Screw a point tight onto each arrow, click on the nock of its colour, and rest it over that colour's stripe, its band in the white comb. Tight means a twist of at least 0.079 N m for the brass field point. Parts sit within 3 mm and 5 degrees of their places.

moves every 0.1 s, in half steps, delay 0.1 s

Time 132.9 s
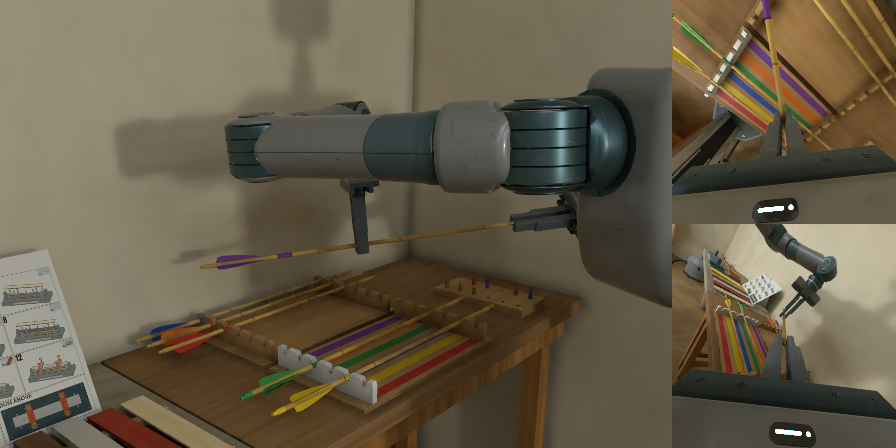C513 R591580607402510484481457588008e691620555 L513592594510599498484503599007e471529517

R502498499353516473500 L500496504541496506500
R501498497351516474500e504498504 L502496504541496506500
R504498498352516475500 L502496504541496506500
R503498496352514475500 L502496504541496506500
R501498497353514474500e505496506 L500496504541498506500
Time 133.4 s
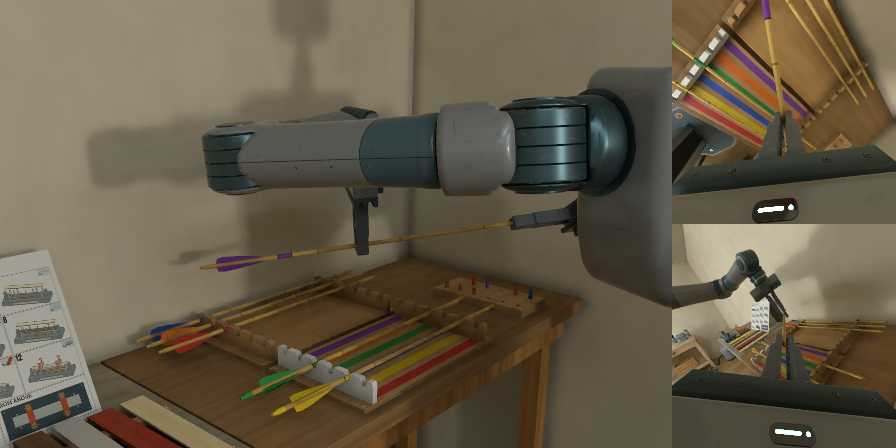C513 R591579607402510484493558581008e692619555 L513592595504596527481474595007e465532504

R502498499353514474500 L500496504541498506500
R502498499353516474500 L500494504541498506500
R502500499353516474500e507496505 L501494502541498506500
R504498498352516475500 L501494502541498506500
R504498498352514475500 L501494502541498506500e494530447
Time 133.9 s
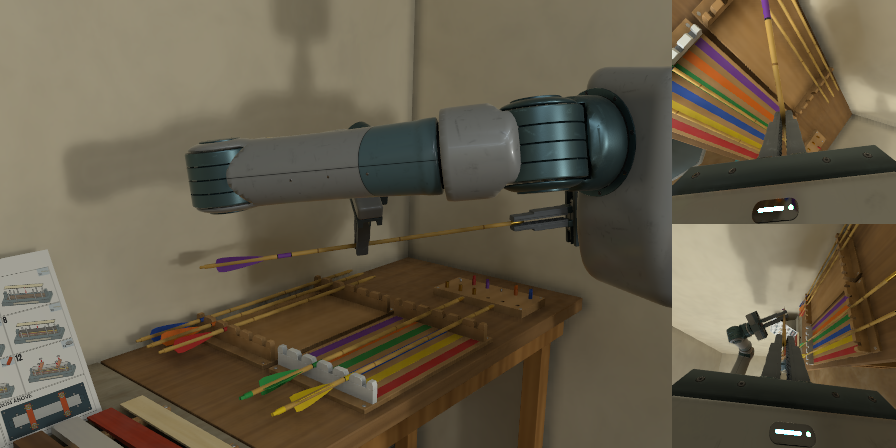C513 R591579607402511484512599491008e695618556 L512592596499584554481447583007e462537492

R504498498352514475500 L504494503538498505500
R502498499353514474500e507496505 L503494501534498505500
R502500499353516474500 L503494501529498504500
R502498499353516474500 L503494501521500503500
R502498499361516475500e509496505 L503496501515500504500
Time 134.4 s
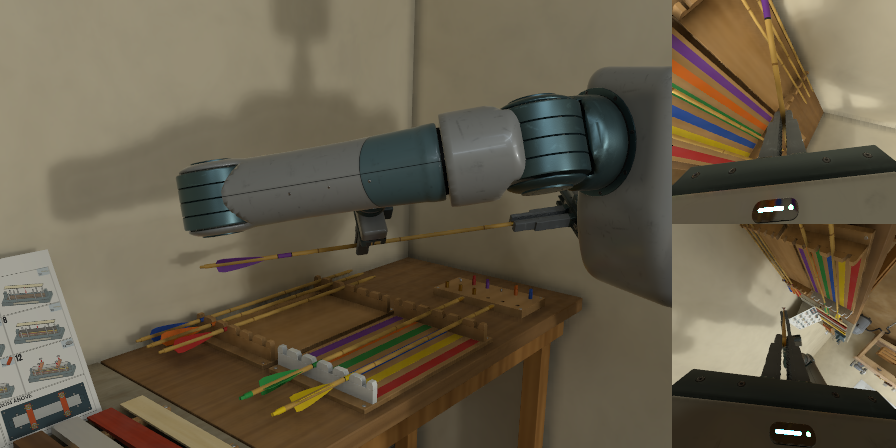C513 R591580607402510484519539410009e697618557 L512591597494568573481427566008e461543483

R501498497397510482500
R501498497442506491500
hold
hold
hold
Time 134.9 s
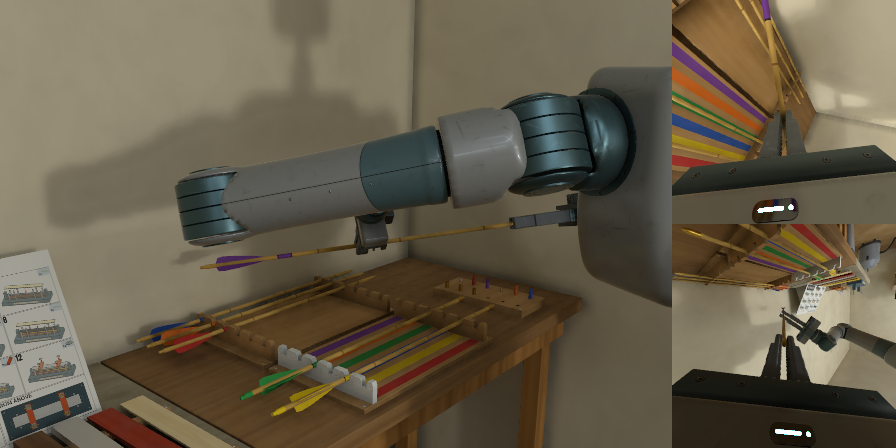C513 R591580607402510484513474404009e698617557 L512591597493563577482423561008e461545481

hold
R502498499500500500515
hold
hold
hold
R511498499
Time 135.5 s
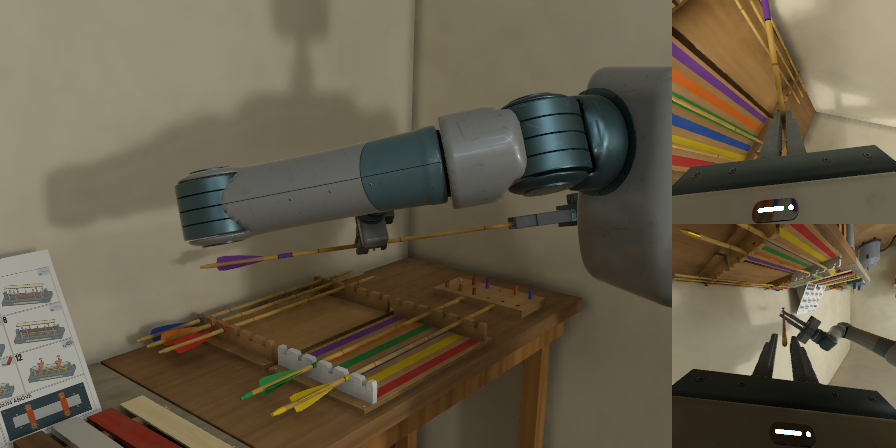C513 R591580607402510484513473404024e698617557 L512591597493563578482423561007e461545481

R523496502
R542494504
R560492508
R560498517512500501500 L505498497497498499500
R545508527528502502500 L511502495491494495500
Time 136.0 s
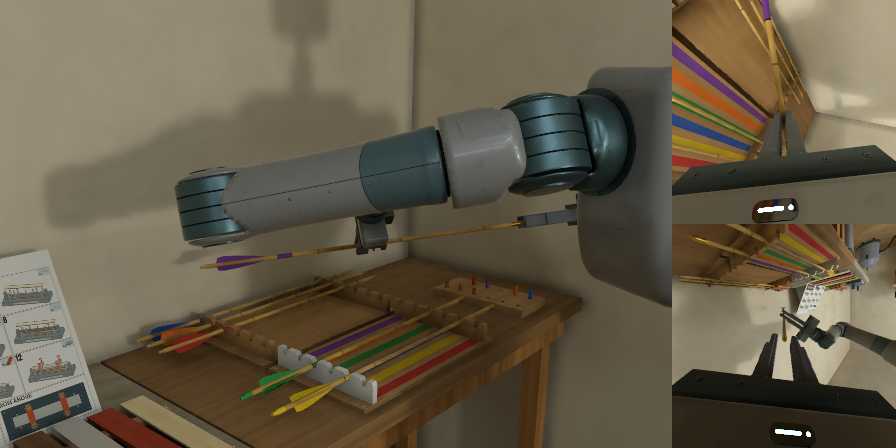C513 R598579608402510484513473404024e702616557 L512591597493563578482423561007e461545481

R520524544555502502500 L524508490479484490500
R501542564583504501500e479502512 L538518486464470482500
R490556583610500497500e470498524 L556528481450456476500
R486568598628496492500 L571534476437446471500
R487574605637488483500 L581536471428442467500e559490665
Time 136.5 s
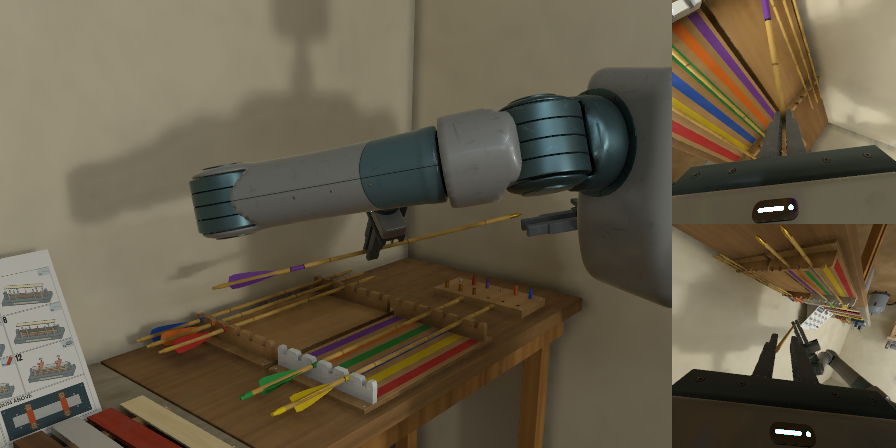C513 R601585617402515491511514402024e703615558 L517593595489575565467436569007e463545493

R486578607640482475500 L586534466422438465500
R488578606641476466500 L582528468427436465500
R488578606640472458500 L574524470437430467500
R489578608636468450500 L559518475453424472500
R489580608635466444500 L542514481469414478500
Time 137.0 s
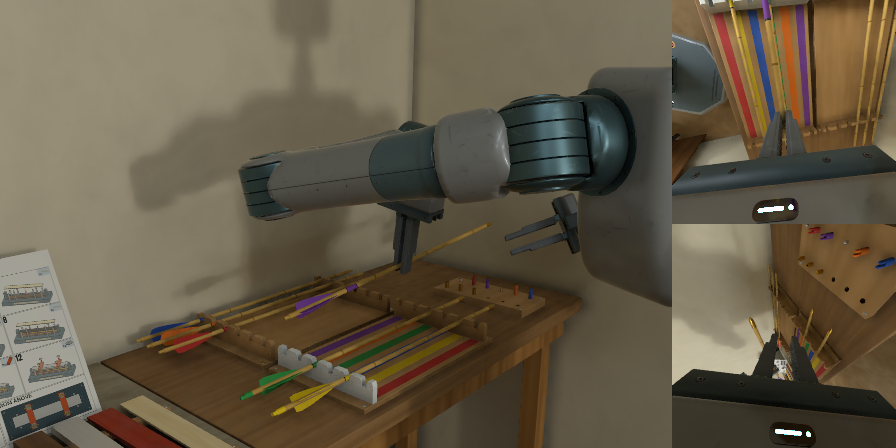C513 R598602642408539504535587466024e700610570 L534601589493599511422488561007e476545522

R492578611633464439500 L525508488482408487500
R492576611630460433500 L513502491492402493500e505494511
R492572611625458432500 L506500495498398496500e497482504
R493568608617456431500 L501498497500396500500
R493560595600458437500 L501498497502396499500
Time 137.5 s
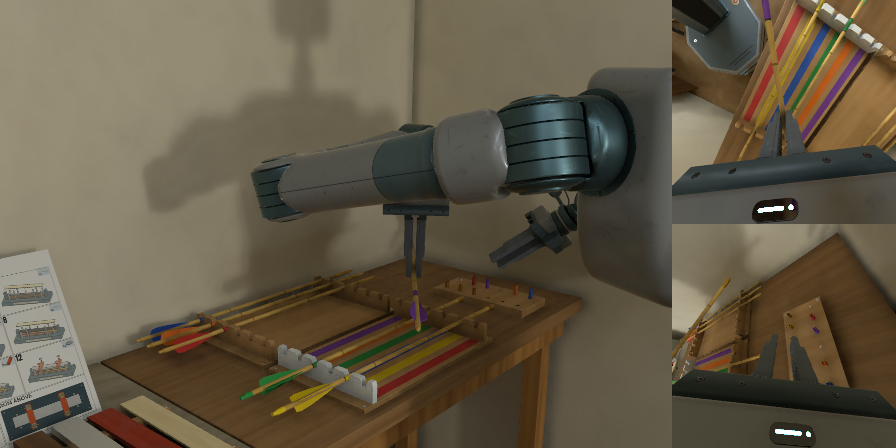C513 R596619665427562529566554553024e699601582 L539603587500600498400500500007e480546528

R495548576581462447500 L502498499500396500500
R497532553555472462500 L495500503500396500500
R499518530533484477500 L486502512500394500500
L471506523500394500500
L455512536500394500500
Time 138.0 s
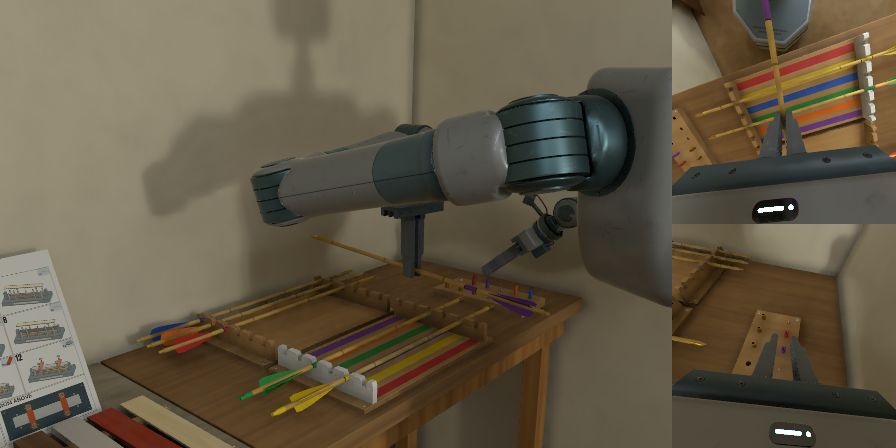C513 R595627678439566544560502580024e696596588 L537603589501600498427500432007e481548527

L441516547503398501500
L433518553503400501500e502508499
L435518550501412502500
L444514541501428502500
L462508528501452502500
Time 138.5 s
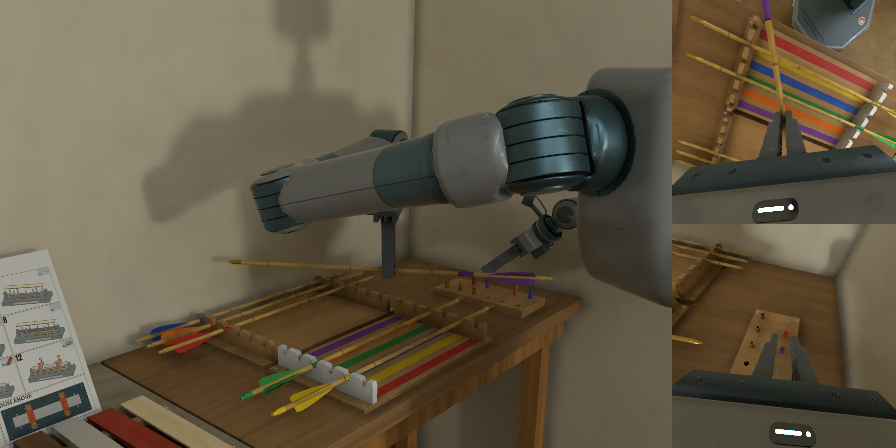C513 R595627678439566545560500580024e696596588 L526607599502600499489499401007e481551527

L480504514503472501500
hold
hold
L499498498500498500500
hold
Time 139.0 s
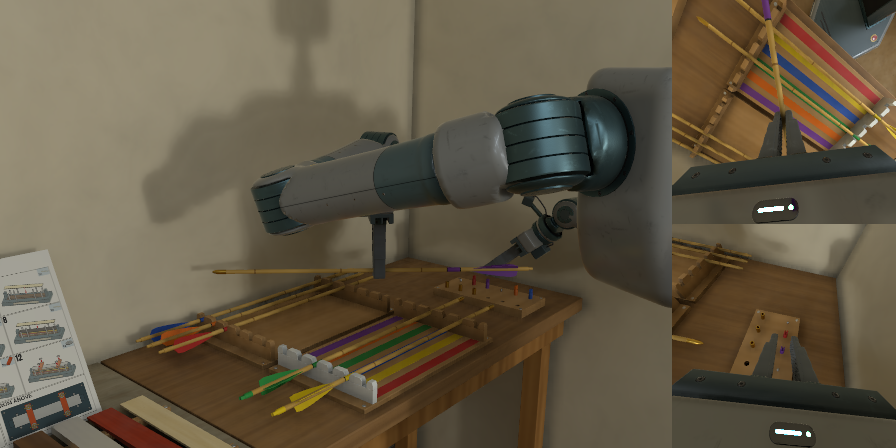C513 R595627678439566545560500580024e696596588 L522608602502600500506500400007e481551527

hold
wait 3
R498496496
hold
hold
hold
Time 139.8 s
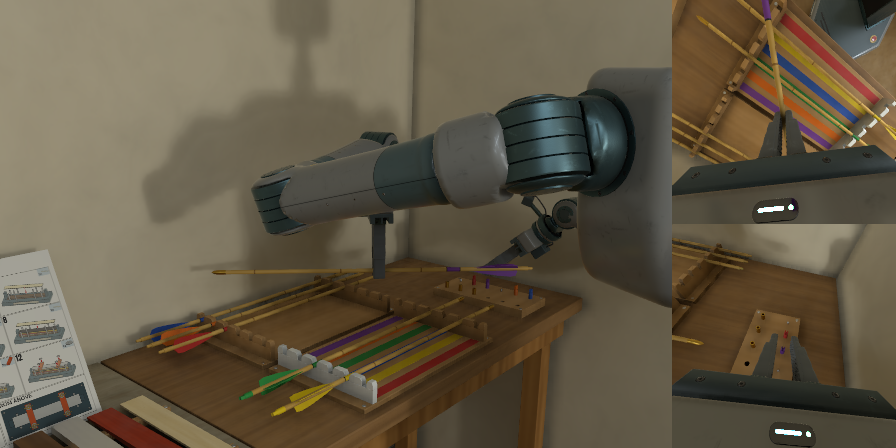C513 R595627678439566545560500580024e696596588 L522608602502600500506500400007e481551527

R501506497
R501518497
R502536499
R500546500
R500542500
R499530498
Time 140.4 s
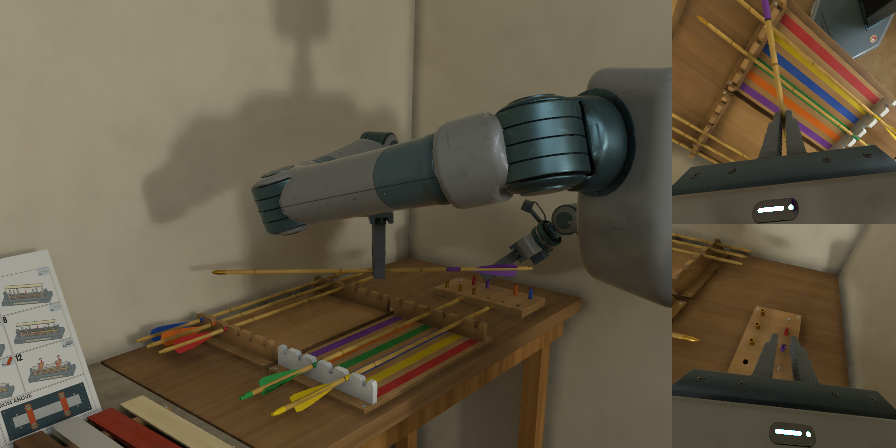C513 R595632678439566545560500580024e695598587 L522608602502600500506500400007e481551527

hold
R501504497500500500476
hold
hold
hold
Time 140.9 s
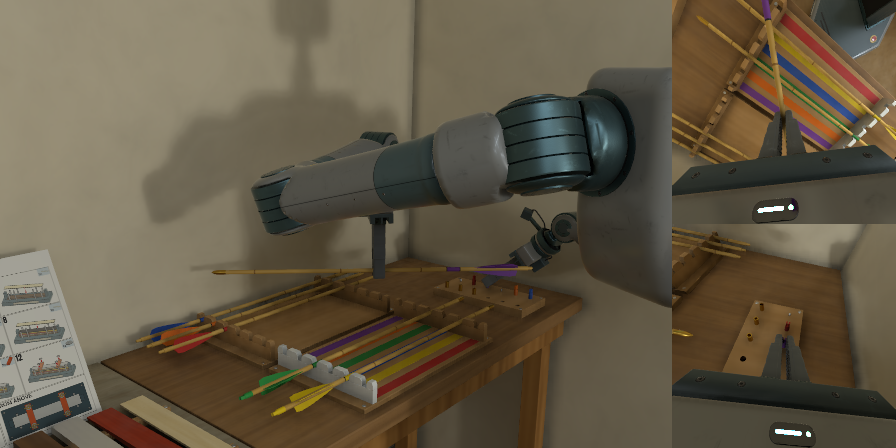C513 R595636679439566545560500580008e694599586 L522608602502600500506500400007e481551527

hold
R501494497
R501488497
R501470497
R500452496
R504440489497504504500
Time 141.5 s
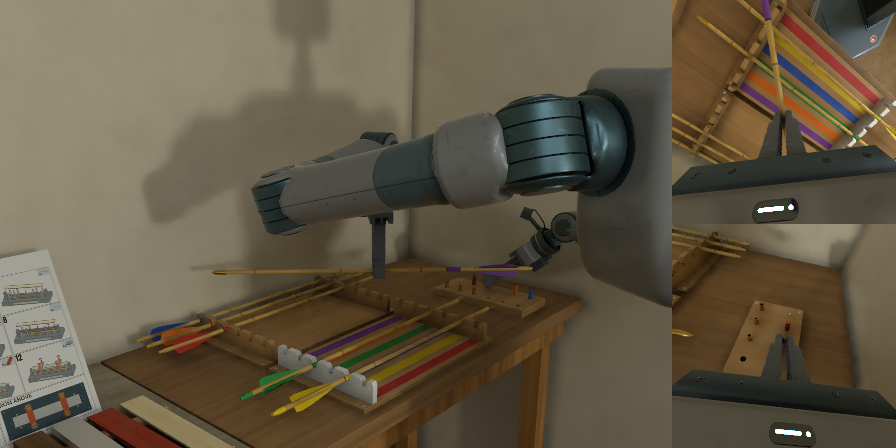C513 R595635679439566545560500580008e695598587 L522608602502600500506500400007e481551527

R510440479489512510500
R523448457476528523500
R538454432461546539500
R555454404443566555500
R567448382429580569500e522586373 L502496499
